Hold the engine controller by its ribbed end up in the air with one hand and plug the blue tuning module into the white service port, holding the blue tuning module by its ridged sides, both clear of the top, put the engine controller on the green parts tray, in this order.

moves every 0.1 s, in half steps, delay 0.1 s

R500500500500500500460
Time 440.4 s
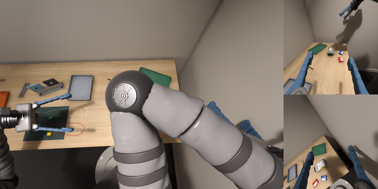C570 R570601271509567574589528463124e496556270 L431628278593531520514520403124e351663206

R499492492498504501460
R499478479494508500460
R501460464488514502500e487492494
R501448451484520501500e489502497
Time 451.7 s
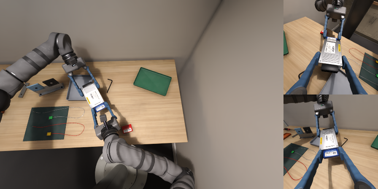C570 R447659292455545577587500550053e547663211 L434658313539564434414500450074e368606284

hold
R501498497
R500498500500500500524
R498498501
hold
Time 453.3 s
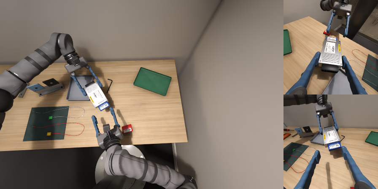C570 R453659283460544580590501545078e549664202 L438659315543564436417500444074e370607284

R513500483 L616504543498458494500
R506498492 L622504548496456493500e555546494
L624504549496454493500
R500500500500502500500 L625504551496454493500
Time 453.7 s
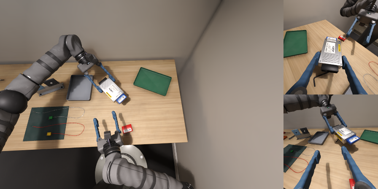C570 R455659280465543583592501538078e547667195 L458660322558562447432501426074e379613284

R500500500 L625504551497454492500
L627504550497454491500
L627504550497452491500
L625506551497452492500
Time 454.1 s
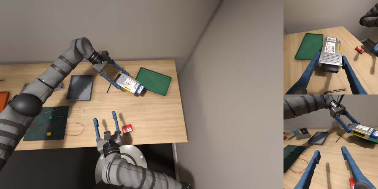C570 R455659280466543584593501538078e547667195 L479661331572558463454502411074e389619282

L625508551497452492500
L622514550497454492500
L613526547497458492500
L598540541498464494500
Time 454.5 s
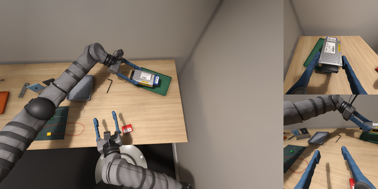C570 R455659280466543584593501538078e546667195 L500663339582555483479501402074e400624280

L569552530499474496500
L539554516501484496500
L516540509501492497500
L506522504
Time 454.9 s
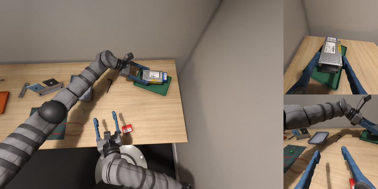C570 R455659280466543584593501538078e546667195 L511673343585553494493500400074e413626277

hold
hold
hold
L500514500
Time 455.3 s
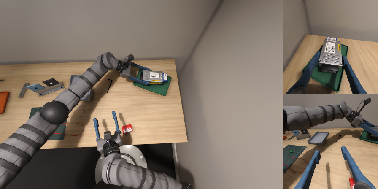C570 R455659280466543584593501538078e547667195 L512674344585553495494500400074e414626276

L500528500
L500538500502498499500
L500536500
L498528501
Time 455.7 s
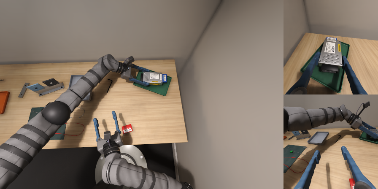C570 R455659280466543584593501538078e547667195 L512678344585553495494501400074e416626276

L498518501
L500508500
hold
hold
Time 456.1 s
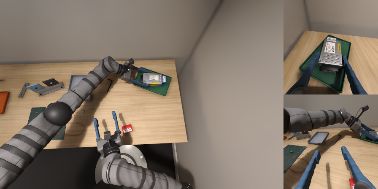C570 R455659280466543584593501538078e547667195 L511681344585553496495501400074e417626275

hold
L500502500500500500510
hold
hold
hold
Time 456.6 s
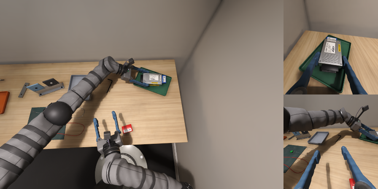C570 R455659280466543584593501538078e547667195 L511681344585553496495500400074e418626276

hold
hold
L494490502
L486470503
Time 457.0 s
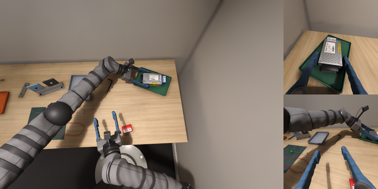C570 R455659280466543584593501538078e547667195 L512681344585553496495501400084e418626275

L475448502e449524500
L463430502
L454422501500500500515
L448424501
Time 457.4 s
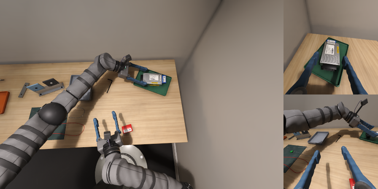C570 R455659280465543584593501538078e547667195 L507673344585553496495501400084e410629276

L451432499
L460442501
L471458501499502498500
L483474499
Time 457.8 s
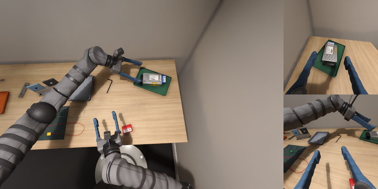C570 R455659280465543584593501538078e547667195 L499661345584553497495501400099e399630277

hold
hold
hold
hold
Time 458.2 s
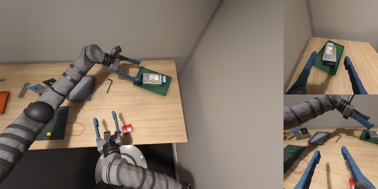C570 R455659280466543584593501538078e547667195 L498659344585553496494501400099e397629277

hold
hold
hold
hold
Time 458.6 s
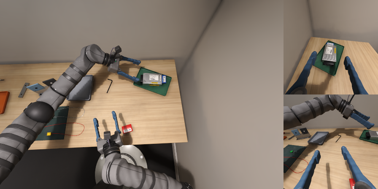C570 R455659280466543584593501538078e547667195 L498659344585553496494501400099e397629277

hold
hold
hold
hold
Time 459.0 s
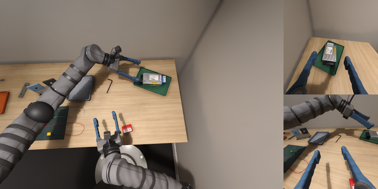C570 R455659280466543584593501538078e547667195 L498659344585553496494501400099e397629277

done
